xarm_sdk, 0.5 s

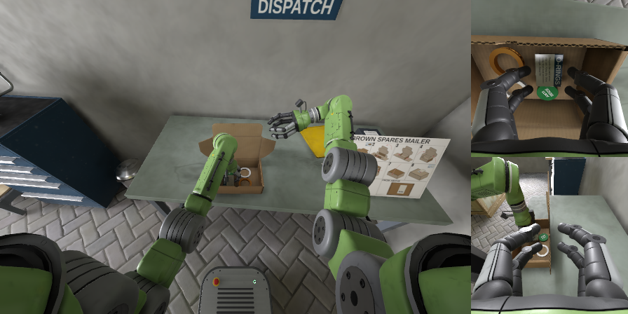R 647 -164 284, 1 91 -42, 100 -1 -1, 26, tips 18 -21 146, 18 21 147, -18 21 147, -18 -21 147. L 541 37 61, 7 0 -100, 1 100 0, 57, tips 18 36 147, 18 -37 146, -18 -37 146, -18 36 146. Base. Head 0 50. Camera 114 -1 732, 64 0 -77, 0 -100 0
right.set_servo_cartesian([646.9, -163.8, 284.0, -178.3, -65.1, 87.8])
right.set_gripper_position(178)
right.move_thumb(18.2, -21.3, 146.5)
right.move_index(18.4, 21.1, 146.9)
right.move_middle(-18.4, 21.3, 146.8)
right.move_ring(-18.4, -20.7, 146.7)
left.set_servo_cartesian([541.2, 37.1, 60.6, -179.8, 3.8, 179.6])
left.set_gripper_position(383)
left.move_thumb(18.5, 35.5, 146.5)
left.move_index(18.4, -37.3, 146.1)
left.move_middle(-18.4, -36.6, 146.2)
left.move_ring(-18.4, 35.7, 146.4)
base.move(0.0, 0.0, 0.0)
head.move(0.0, 50.0)

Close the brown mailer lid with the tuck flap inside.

right.set_servo_cartesian([645.7, -163.8, 284.1, -179.0, -65.1, 88.2])
right.set_gripper_position(175)
right.move_thumb(18.2, -20.5, 146.9)
right.move_index(18.4, 21.0, 146.9)
right.move_middle(-18.4, 20.8, 146.0)
right.move_ring(-18.4, -20.6, 147.1)
left.set_servo_cartesian([522.0, 80.1, 166.6, -165.6, -13.7, 204.1])
left.set_gripper_position(227)
left.move_thumb(18.5, 21.7, 146.7)
left.move_index(18.4, -24.1, 146.2)
left.move_middle(-18.4, -23.7, 146.3)
left.move_ring(-18.4, 22.7, 146.5)
base.move(0.1, -0.2, 0.0)
